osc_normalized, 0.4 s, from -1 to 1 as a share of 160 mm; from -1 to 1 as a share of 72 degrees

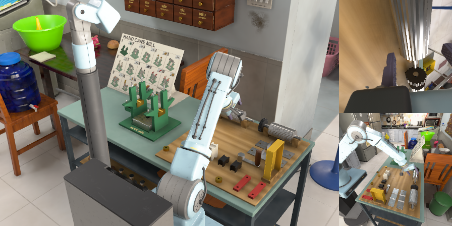R 679 219 71, 53 0 -85, 85 -1 53, 70. Base. Camera -563 -518 955, 64 57 -52, 65 -76 -3

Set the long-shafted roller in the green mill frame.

[0.145, 0.089, -0.181, 0.000, 0.001, -0.004, -0.95, 0.000, 0.000, 0.000]
